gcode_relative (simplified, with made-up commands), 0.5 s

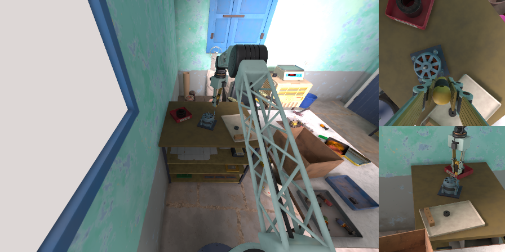R 1085 -12 218, 1 0 -100, 67 -75 1, 30. Base. Camera 63 211 837, 75 1 -66, 1 -100 0

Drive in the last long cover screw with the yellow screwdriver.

G91 G1 X0.2 Y-0.5 Z0.9 A-0.2 B0.3 C-28.5 S0.0
